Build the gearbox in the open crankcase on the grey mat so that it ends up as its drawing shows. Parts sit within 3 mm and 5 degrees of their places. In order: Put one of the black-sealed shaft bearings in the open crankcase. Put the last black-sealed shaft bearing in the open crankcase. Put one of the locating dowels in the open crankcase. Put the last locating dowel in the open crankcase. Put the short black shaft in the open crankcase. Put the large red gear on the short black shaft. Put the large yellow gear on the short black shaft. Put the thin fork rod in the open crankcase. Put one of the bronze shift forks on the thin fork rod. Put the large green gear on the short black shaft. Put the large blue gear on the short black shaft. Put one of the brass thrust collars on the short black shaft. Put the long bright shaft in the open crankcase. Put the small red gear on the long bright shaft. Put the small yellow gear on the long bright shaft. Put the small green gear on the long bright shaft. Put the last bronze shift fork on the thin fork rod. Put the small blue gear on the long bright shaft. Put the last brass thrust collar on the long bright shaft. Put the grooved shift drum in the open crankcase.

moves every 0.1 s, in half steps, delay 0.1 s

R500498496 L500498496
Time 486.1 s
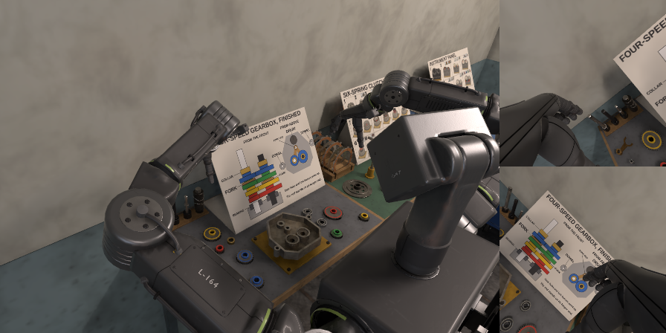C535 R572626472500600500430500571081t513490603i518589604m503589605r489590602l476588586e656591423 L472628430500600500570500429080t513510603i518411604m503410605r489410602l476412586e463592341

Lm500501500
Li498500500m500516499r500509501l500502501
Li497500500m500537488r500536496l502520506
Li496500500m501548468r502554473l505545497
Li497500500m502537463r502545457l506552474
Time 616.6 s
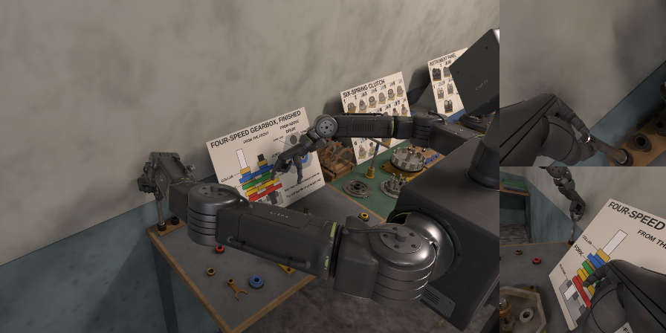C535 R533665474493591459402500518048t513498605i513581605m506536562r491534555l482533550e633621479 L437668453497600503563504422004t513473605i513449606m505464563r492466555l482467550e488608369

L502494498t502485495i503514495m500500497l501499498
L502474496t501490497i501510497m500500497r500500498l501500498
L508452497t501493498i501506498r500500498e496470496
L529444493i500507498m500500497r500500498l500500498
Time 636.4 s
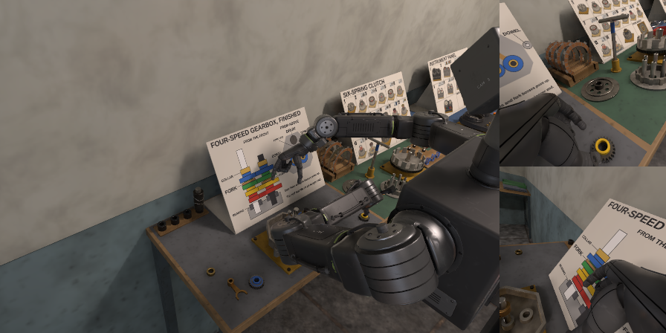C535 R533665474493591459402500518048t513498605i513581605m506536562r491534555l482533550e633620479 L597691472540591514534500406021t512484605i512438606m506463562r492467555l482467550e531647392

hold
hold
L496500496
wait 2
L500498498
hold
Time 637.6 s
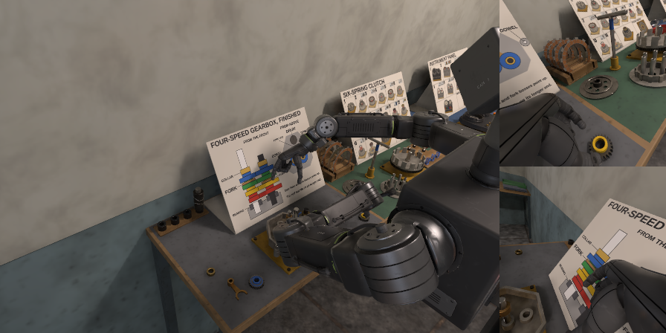C535 R533665474493591459402500518048t513498605i513581605m506536562r491534555l482533550e633620479 L598694472540591514534500406023t512485605i512436606m506463562r492467555l482467550e532648392

L516534501
L510526501
L506514499e514512495
hold
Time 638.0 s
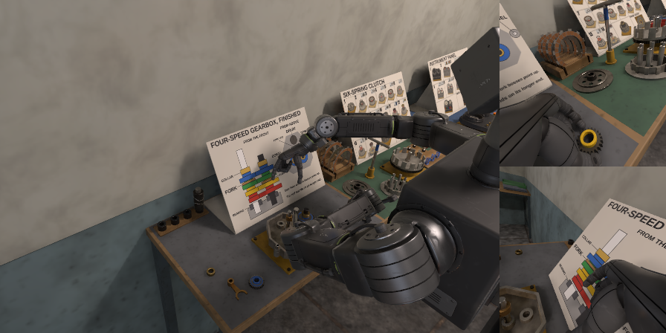C535 R533665474493591459402500518048t513498605i513581605m506536562r491534555l482533550e633620479 L601700473540591514534500406024t512486605i512435606m506463562r492467555l482467550e537651391

hold
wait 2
L502500498500498500500t500495500i500506500
L502498498500496500500
Li500506500
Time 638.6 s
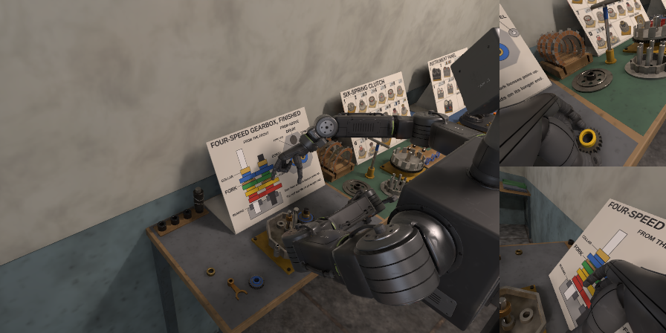C535 R533665474493591459402500518048t513498605i513581605m506536562r491534555l482533550e633620479 L601700473540591514534500406023t512486604i512436606m506463562r492467555l482467550e538652391

Lt500495500i500506500
L498498496t500499500i500506500
Lt500498500i500505499
Lt501492498i502510497m500500499r500499499l500500499
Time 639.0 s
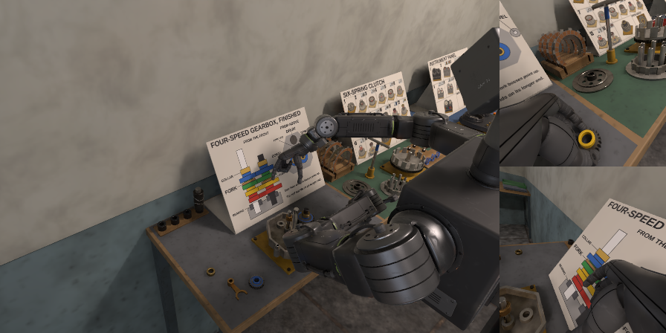C535 R533665475492591458402500518048t513498605i513581605m506536562r491534555l482533550e633620479 L601700473539591515535500406017t512482605i512441606m506463562r492467555l482467550e538652391

Lt501485496i502514495m500500497r500500497l500500498
Lt501488497i501509497l501500498
Lt500493499i500505499m500500497l501500498
Lm500500497r500500498l501500498
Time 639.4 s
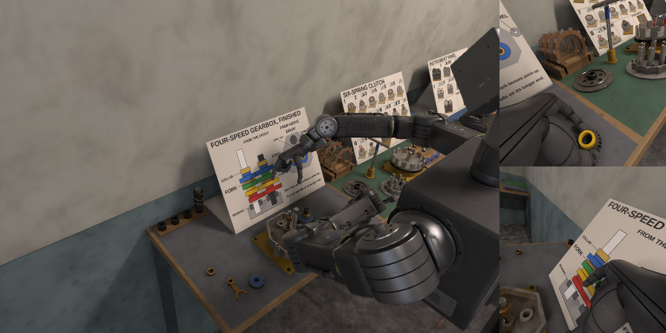C535 R533665474493591459402500518048t513498605i513581605m506536562r491534555l482533550e633620479 L601700473539591515535500406016t513481604i513443605m506463560r492466553l482467548e538652391

Li501506499r500500498l500500498
Lm500500497r500500498
L498494496
L491476491
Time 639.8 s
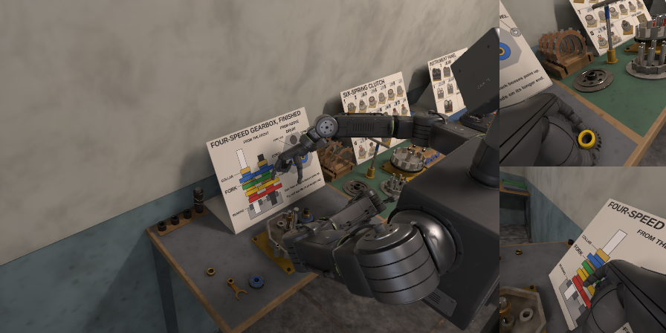C535 R533665474493591459402500518048t513498605i513581605m506536562r491534555l482533550e633620479 L601700473539591515535500406016t512481604i512442605m506463556r492467551l483467546e538652391

L479452486500498500500t501494499r499499499l500499499
L456432472500496500500
L433420460500494500500t501493499i501508499e420478478
L418412450500494500500t501491498i502509498m500500499r500499499l500499499e408472471
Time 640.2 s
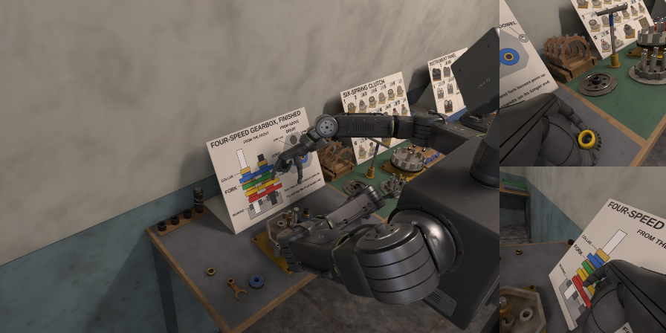C535 R533665475492591458402500518048t513498605i513581605m506536562r491534555l482533550e633620479 L598694471539591515536500407016t513481604i512442605m506463555r492466550l482466545e533651390

L413410446500494500500t501490498i502510498m500499498r500499498e407468465
L413410446500494500500t501488497i502512497l500499498e411466462
L413410446500494500500t501487497i501513496e409448465
L413412446500494500500t501485497i501514496r500499499e405428467
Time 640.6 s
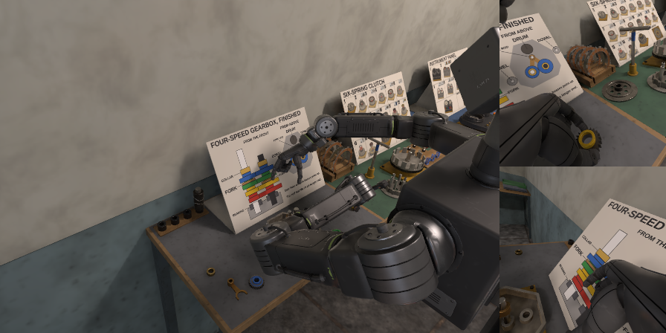C535 R533665474493591458402500518048t513498605i513581605m506536562r491534555l482533550e633620479 L583679462539590517540500408016t513481604i513442606m506462553r492465548l482465544e518646384

L411412445498494500500e400402469
L409414445498494500500t501485496r500499499e401386463
L405420443498494500500e411396445
L399434438498494500500e419420420
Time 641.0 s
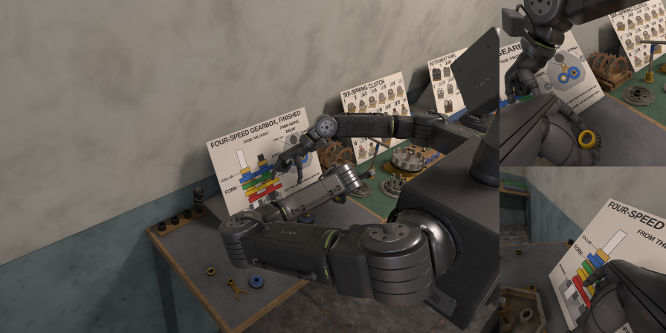C535 R533665474492591458402500518048t513498605i513581605m506536562r491534555l482533550e633620479 L568664453538590519544500410016t513481605i512443605m506462553r492464547l482465543e501632378

L394450434498494500500
L390474431500494502500
L394492434500494502500
L409504445500494500500
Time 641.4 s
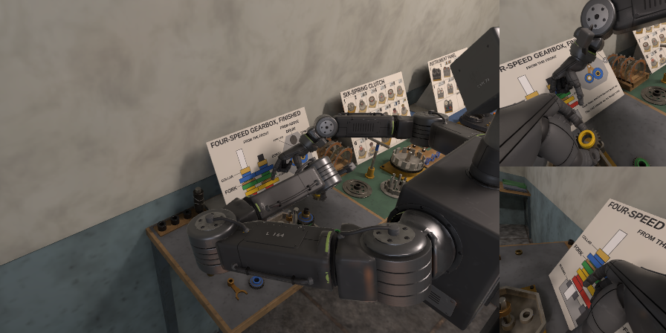C535 R533665474492591458402500518048t513498605i513581605m506536562r491534555l482533550e633620479 L550655443538590520547500412016t513481604i512443605m506462553r492464547l482465543e488621362

L432508457498496500500
L462506476
L483504488t501487497i502513497m500500499
Lt501492498i502508498
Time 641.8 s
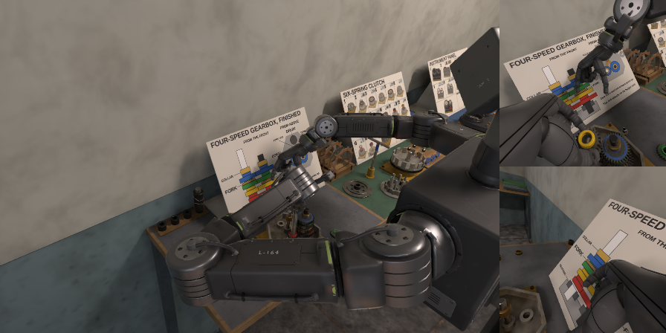C535 R533665474493591459402500518048t513498605i513581605m506536562r491534555l482533550e633620479 L537656435537591521549500413016t513481604i512443605m506462553r492464547l482465543e484619346

Lt500494499i501506499m499500500
L502498498m500500501r500500501l500500501
Lm500501502
hold
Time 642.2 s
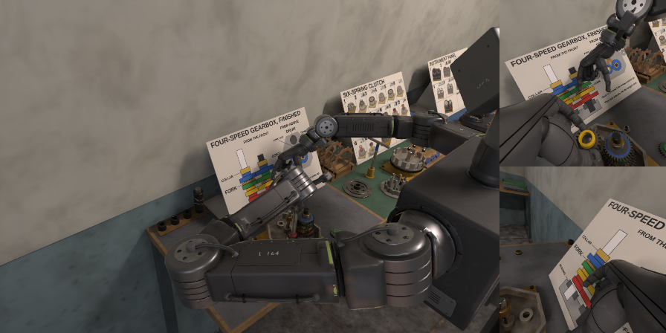C535 R533665474493591459402500518048t513498605i513581605m506536562r491534555l482533550e633620479 L536656435537591521549500413017t512481604i513442606m505462553r492464547l482465543e484619346

hold
L504498500
hold
hold
hold
